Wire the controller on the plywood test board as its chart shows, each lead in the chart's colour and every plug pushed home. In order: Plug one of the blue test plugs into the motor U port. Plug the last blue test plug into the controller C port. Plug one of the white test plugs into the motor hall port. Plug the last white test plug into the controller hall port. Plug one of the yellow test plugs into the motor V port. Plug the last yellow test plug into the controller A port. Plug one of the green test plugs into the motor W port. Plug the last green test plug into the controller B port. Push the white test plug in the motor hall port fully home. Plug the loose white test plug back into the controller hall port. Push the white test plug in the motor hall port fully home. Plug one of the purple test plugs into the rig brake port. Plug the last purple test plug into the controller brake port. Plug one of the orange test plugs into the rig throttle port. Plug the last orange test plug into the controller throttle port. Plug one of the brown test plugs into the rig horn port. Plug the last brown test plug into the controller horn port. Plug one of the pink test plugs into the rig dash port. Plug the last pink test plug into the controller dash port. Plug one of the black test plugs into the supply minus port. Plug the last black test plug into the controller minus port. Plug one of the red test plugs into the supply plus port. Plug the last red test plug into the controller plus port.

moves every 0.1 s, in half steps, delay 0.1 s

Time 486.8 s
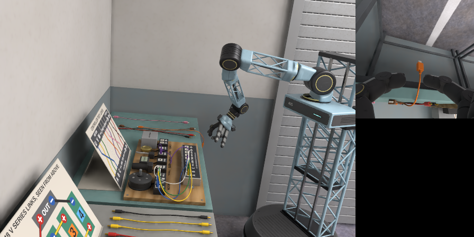C519 R574707771438577483527500404030t500472658i530625657m500525661r470625657e580566716

hold
Rt500495506m500506505
Rt500479516m500523515
Rt500456521m500547519
Rt500448514m500551513
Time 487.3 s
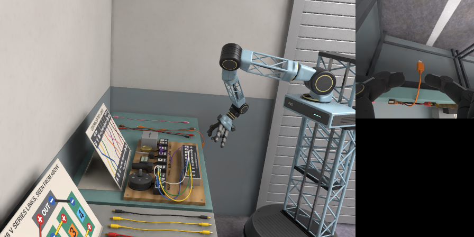C519 R574707771438577483527500404042t500467664i530625657m500532667r470625657e580566716

Rt500458505m500542503
Rm500523498
Rt500486497m500510498
Rm500503499
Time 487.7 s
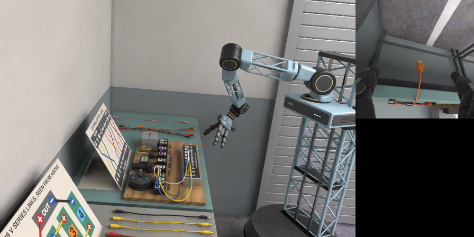C519 R574707771438577483527500404150t500414678i530625657m500587679r470625657e580566716

Rt500498498m500502498
Rt500496497m500497500
Rt500516506m500485505
Rt500523508m500485505
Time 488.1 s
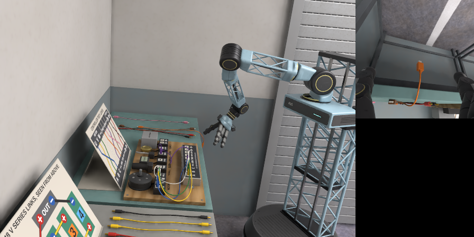C519 R574707771438577483527500404152t500409676i530625657m500590678r470625657e580566716

Rm500485504
Rt500522505m500485503
Rt500515503m500485503
Rt500512502m500485502
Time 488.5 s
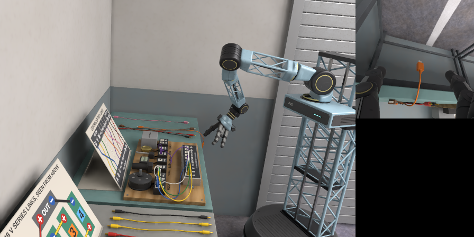C519 R574707771438577483527500404122t500428683i530625657m500574683r470625657e580566716

Rt500510501m500485502
Rt500508500m500485501
Rt500507499m500485500
Rt500508499m500485500
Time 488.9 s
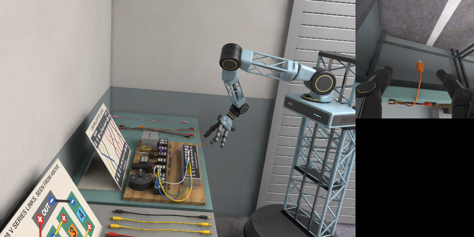C519 R574707771438577483527500404087t500443686i530625657m500554686r470625657e580566716

Rt500509499m500487499
Rt500526496m500468494
Rt500531493m500473492
Rt500525492m500484494
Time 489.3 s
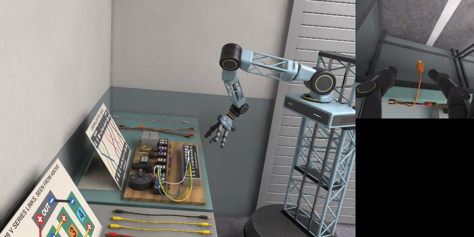C519 R574707771438577483527500404055t500455684i530625657m500534684r470625657e580566716

Rt500510494m500500497
Rt500500496m500507499
hold
Rt500498499m500503500
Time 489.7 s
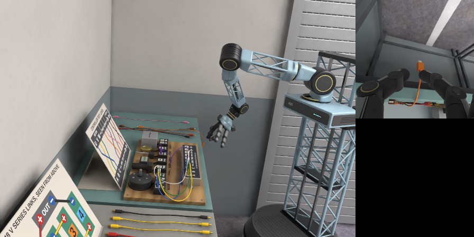C519 R574707771438577483527500404017t500478677i530625657m500518678r470625657e580566716

hold
hold
hold
R494504491499508502500t500497500m500503500
R487508481499518502500
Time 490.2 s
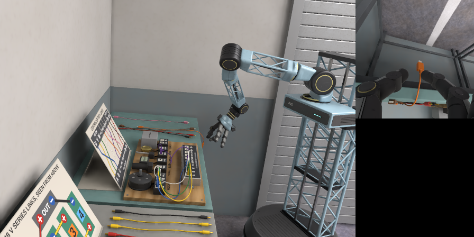C519 R574707771438577483527500404024t500475676i530625657m500522678r470625657e580566716

R480510472499524502500
R477512469497526503500
R472520470497526505500
R467528476499522502500
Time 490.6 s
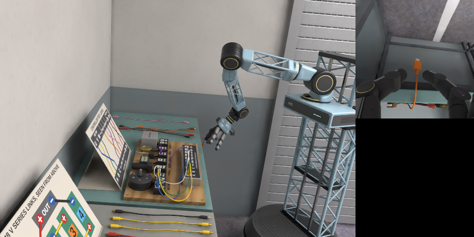C519 R569709765434575493508498400029t500473676i530625657m500525678r470625657e580565711

R467530484499512502500
R473526493500504500500
R488516501
hold
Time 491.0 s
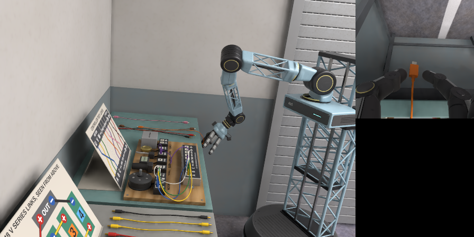C519 R563715763433574498500498400029t500473676i530625657m500525678r470625657e579567707

hold
hold
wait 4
R502498501t500504500m500496500
R505498503t500505500m500495500
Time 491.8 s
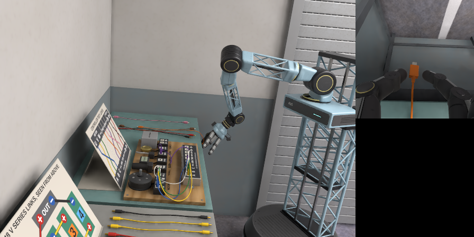C519 R563715763433574498501498400029t500473676i530625657m500525678r470625657e579568707

Rt500505500m500495500
Rt500505500m500495500
Rt500505500m500495500
Rt500505500m500495500
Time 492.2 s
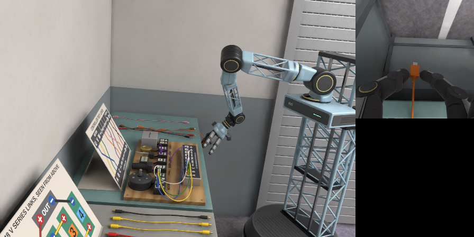C519 R563715763433574498501498400018t500478676i530625657m500519678r470625657e579568707

Rt500501500m500499500
Rt500508497i500498501m500486495r500497503
Rt500516493i500495504m500474487r500493506
R504496499t500523489i500492506m500465481r500493506
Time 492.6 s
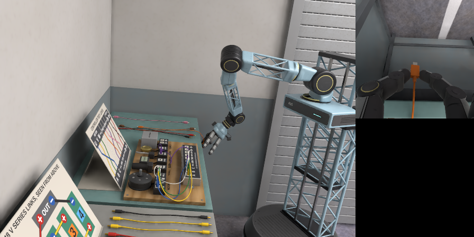C519 R563715763433574498501498400013t500480676i530623658m500517678r470624658e579568707

R516484500i500492506r500492506
R529466501t500523489i500492506r500492506
R531444500501500487500t500522490i500492505r500492506
R525426500500500475500i500492505m500466482r500492505
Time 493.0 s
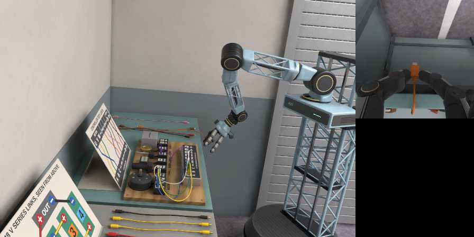C519 R568710764434575498500498400011t500482675i530614665m500516677r470614666e580565707

R512418499500500467500i500492505r500492505e534388441
R501420498500498461500i500492505r500492505e539406411
R495424497502498460500i500492505r500492505e543406429
R496424499503500464500i500492504r500492504e546412445
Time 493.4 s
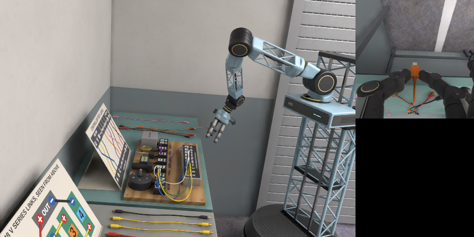C519 R570694763454589498501498400011t500482675i530604671m500516677r470605672e586544696

R497424505502502467500i500492504e537442437
R499426502502500467500e528476418
R502412499502500468500i500496502r500496501e531480413
R510394499503500472500e540464432
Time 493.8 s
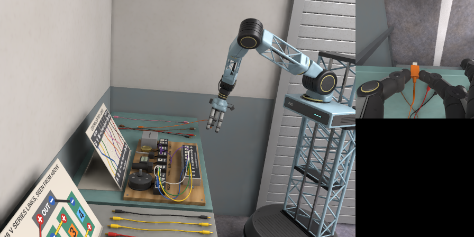C519 R571678763476597499501499400011t500482675i530596675m500516677r470597675e594531682

R519380501502500475500e547446451
R523372500501500479500e550444460
R523370502499500482500e550448462
R525368502499500482500
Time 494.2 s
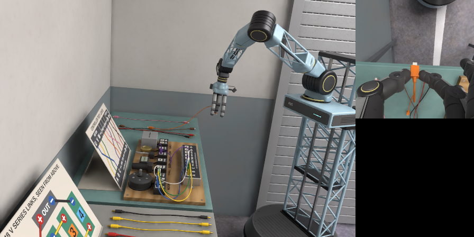C519 R575655764490600500501500400011t500482675i530595676m500516677r470594676e604521671

R527368501499500482500
R525368502502500483500
R525368500501500481500
R525368500499502482500
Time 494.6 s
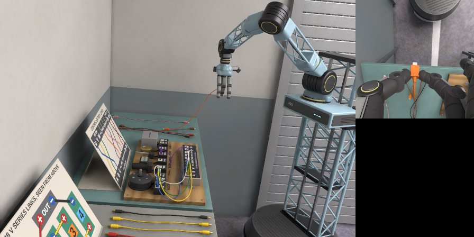C519 R582623764503600500501500400011t500482675i530595676m500516677r470594676e615510664

R525368502499502482500
R525368502499500482500
R526368497499500482500
R527370493501500481500
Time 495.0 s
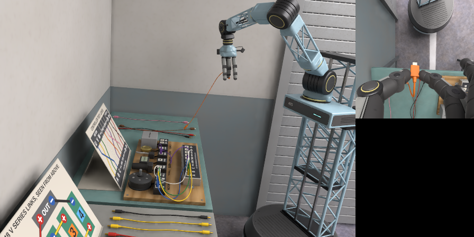C519 R587595764515599500501500400011t500482675i530595676m500516677r470594676e624503661

R525412469499500482500
R519474431499500482500
R508540413500500485500
R497586418500500492500
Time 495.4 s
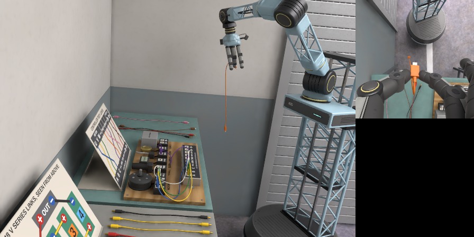C519 R592582754526597500501500400011t500482675i530595676m500516677r470594676e630501655

R493610432498500494500
R490616438499500496500
R491608440499500498500
R493590448
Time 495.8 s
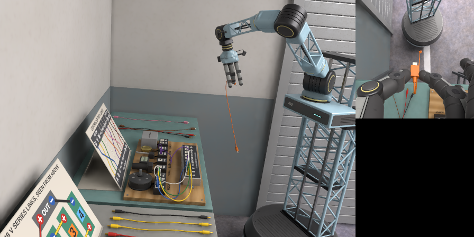C519 R591605739530595500500500400011t500482675i530595676m500516677r470594676e628511643

R494568462500500500500
R495550474
R498530484498500501500
R500512494
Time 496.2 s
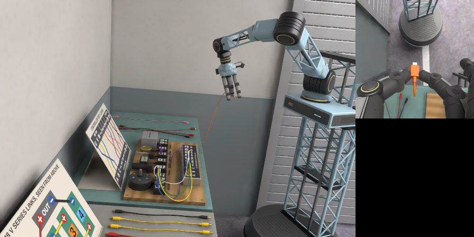C519 R590619732531595500500500400011t500482675i530595676m500516677r470594676e627519637

hold
hold
hold
hold
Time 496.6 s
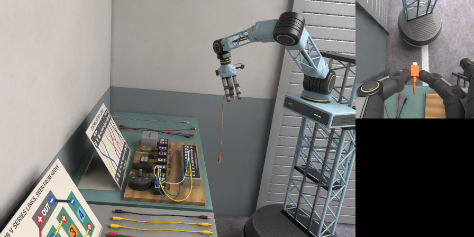C519 R590620731530595500500499400011t500482675i530595676m500516677r470594676e626519637

hold
hold
hold
hold
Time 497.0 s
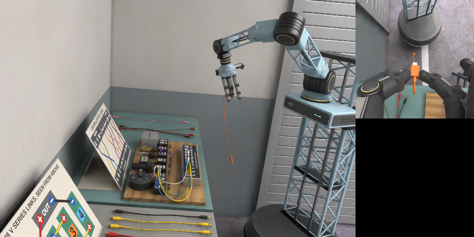C519 R590620731530595500500499400011t500482675i530595676m500516677r470594676e626519637

hold
hold
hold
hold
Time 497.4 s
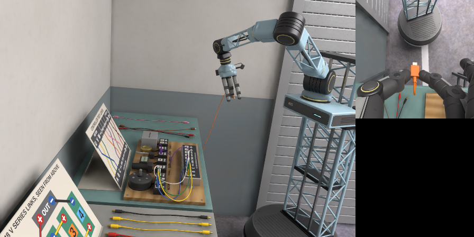C519 R590620731530595500500499400011t500482675i530595676m500516677r470594676e626519637

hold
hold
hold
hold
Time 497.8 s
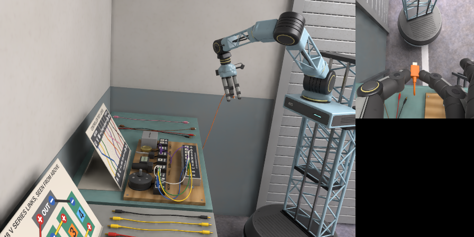C519 R590620731530595500500499400011t500482675i530595676m500516677r470594676e626519637

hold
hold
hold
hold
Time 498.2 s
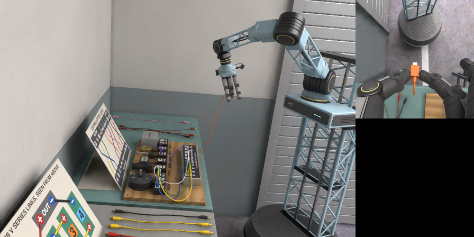C519 R590620731530595500500499400011t500482675i530595676m500516677r470594676e626519637

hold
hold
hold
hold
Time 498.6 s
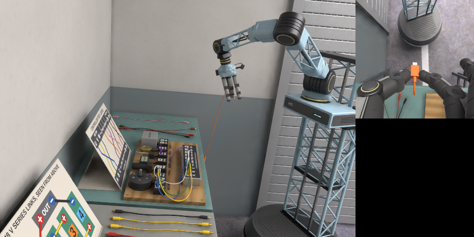C519 R590620731530595500500499400011t500482675i530595676m500516677r470594676e626519637

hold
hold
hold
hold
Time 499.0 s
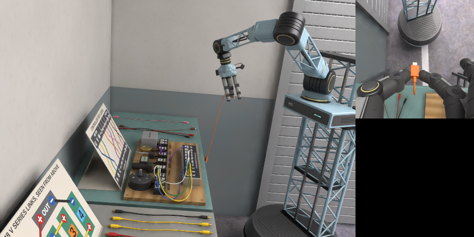C519 R590620731530595500500499400011t500482675i530595676m500516677r470594676e626519637

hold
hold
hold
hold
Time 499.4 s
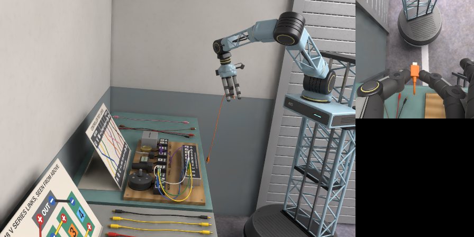C519 R590620731530595500500499400011t500482675i530595676m500516677r470594676e626519637

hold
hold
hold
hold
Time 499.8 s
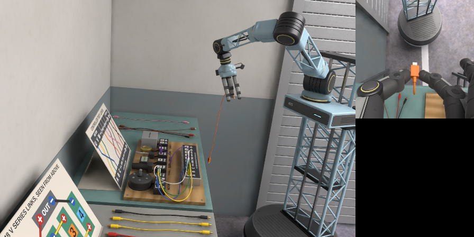C519 R590620731530595500500499400011t500482675i530595676m500516677r470594676e626519637

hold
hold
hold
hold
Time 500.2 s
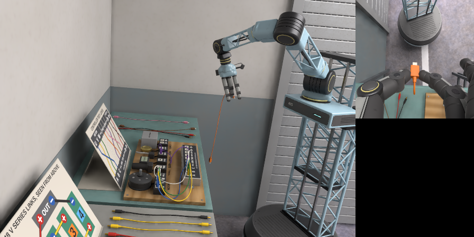C519 R590620731530595500500499400011t500482675i530595676m500516677r470594676e626519637

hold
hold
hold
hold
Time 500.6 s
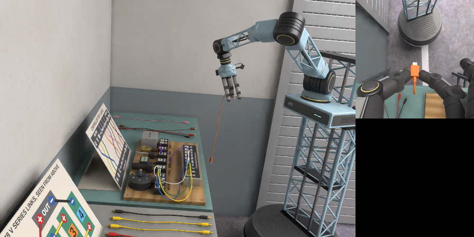C519 R590620731530595500500499400011t500482675i530595676m500516677r470594676e626519637

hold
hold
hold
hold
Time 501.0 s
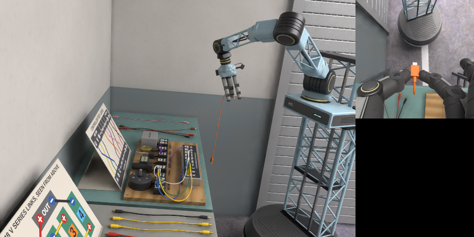C519 R590620731530595500500499400011t500482675i530595676m500516677r470594676e626519637

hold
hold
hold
R498502478
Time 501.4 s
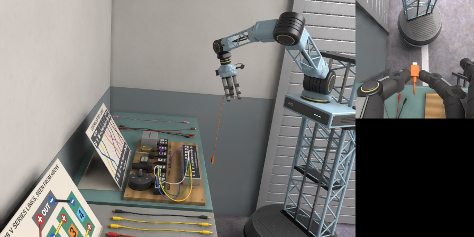C519 R590620731530595500500499400011t500482675i530595676m500516677r470594676e626519637

R496504453
R496504422501500502500
R495506402
R495508386501500502500
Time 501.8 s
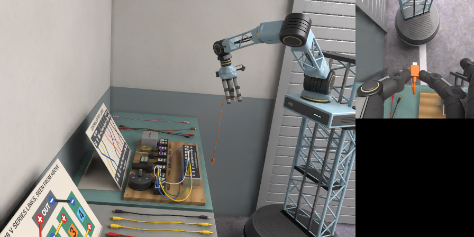C519 R589621719530596500500500400011t500482675i530595676m500516677r470594676e632520631

R493510376
R493508370499500502500
R493508370e572516444
R491510370499500504500
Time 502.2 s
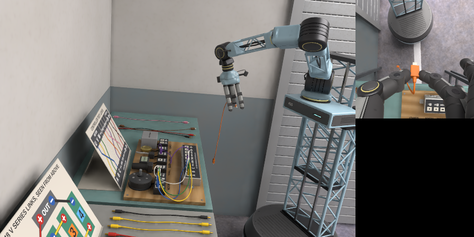C519 R587623692528596501500501400011t500482675i530595676m500516677r470594676e647522618

R485512370498500507500
R470516376497500511500
R453520384498500515500
R433526395497500521500
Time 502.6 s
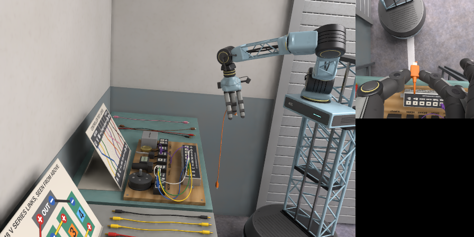C519 R582626665522597501500501400011t500482675i530595676m500516677r470594676e661527607

R419530410497500530500
R406534425498500533500e510544475
R398536434497500536500e500548477
R393540439496498534500e491548482
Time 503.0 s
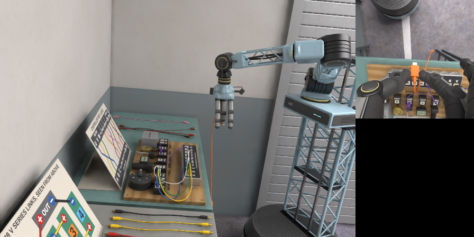C519 R564633646503600501500501400011t500482675i530595676m500516677r470594676e666535601

R392542443496498534500e483550484
R389544448496498534500e478552487
R389546448496496532500e473554491
R390546452497496530500
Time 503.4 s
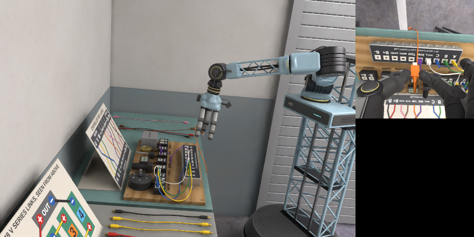C519 R540642634480598500501500400011t500482675i530595676m500516677r470594676e662547598

R388546453497496530500
R388546453495496530500
R388548453495496530500e461564502
R391552454495496530500e463576501
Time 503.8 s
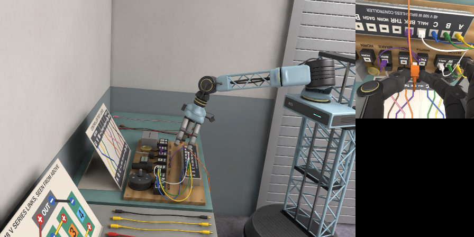C519 R517652623462593498504499400011t500482675i530595676m500516677r470594676e654559597

R398560458497496530500e462572506
R429568473497496521500e470566506
R462572489497498513500e481554505
R485562498e486538504
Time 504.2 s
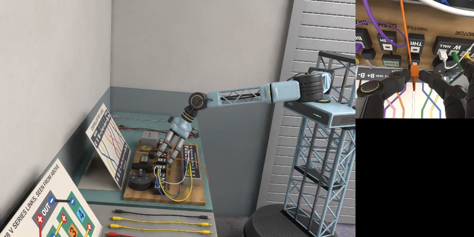C519 R498666615449586496506499400011t500482675i530595676m500516677r470594676e645575598

R494548502e494526502
R497524505e494512502
Re500506500
hold
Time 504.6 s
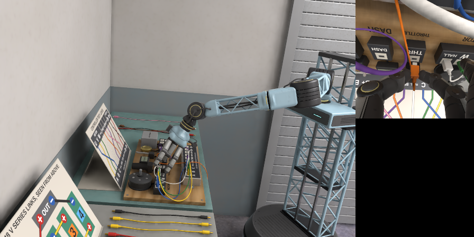C519 R497674615447584495507498400011t500482675i530595676m500516677r470594676e644581599

hold
hold
hold
hold
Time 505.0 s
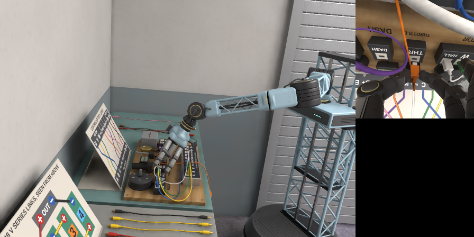C519 R497674615447584495507498400011t500482675i530595676m500516677r470594676e644581599

hold
hold
hold
hold
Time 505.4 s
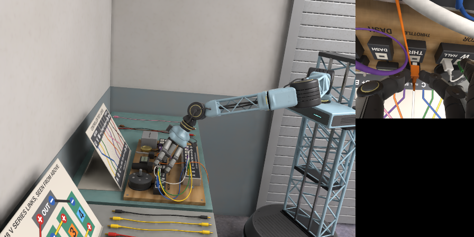C519 R497674615447584495507498400011t500482675i530595676m500516677r470594676e644581599

hold
hold
hold
hold
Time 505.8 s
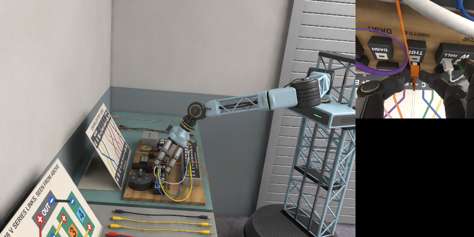C519 R497674615447584495507498400011t500482675i530595676m500516677r470594676e644581599

hold
hold
hold
hold
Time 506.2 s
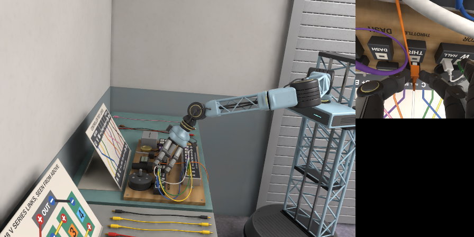C519 R497674615447584495507498400011t500482675i530595676m500516677r470594676e644581599

hold
hold
R499504502498496501500
R497510503496494499500
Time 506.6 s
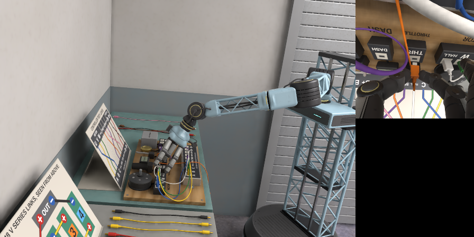C519 R497674615447584495507498400011t500482675i530595676m500516677r470594676e644581599

R497512503496496499500
R498512501
R500510500498498501500
R500510500
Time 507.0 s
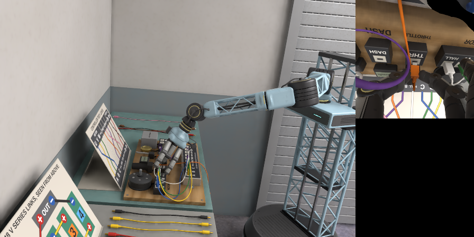C519 R497676615447584492510496401011t500482675i530595676m500516677r470594676e642581600

R501510502
R501510502
hold
R498508501
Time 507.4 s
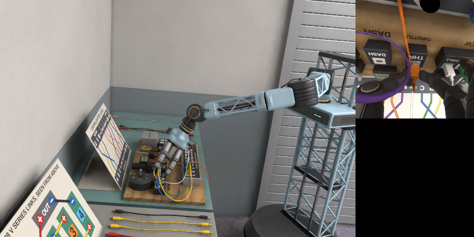C519 R497678615447584491510496401011t500482675i530595676m500516677r470594676e641581600

hold
hold
R500512500
R500518500
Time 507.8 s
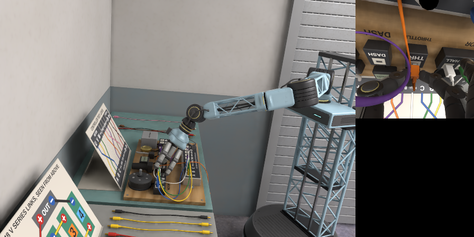C519 R497678615447584491510496401011t500482675i530595676m500516677r470594676e641582600

R500522500
R498524501
R498524501
R498522501
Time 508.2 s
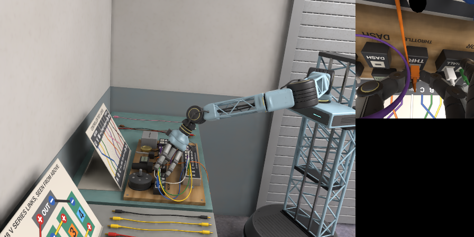C519 R497680615447584490511495401011t500482675i530595676m500516677r470594676e641583600

hold
R498522501
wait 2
R498510501
R498500501
